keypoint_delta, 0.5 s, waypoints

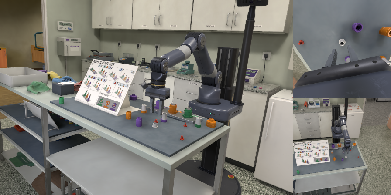R 66 331 1036, 1 100 0, -83 0 56, 36. Base. Camera 421, 1 25 97, 100 -6 0

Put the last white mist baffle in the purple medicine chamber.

R500558499499499500499499500 B500500500
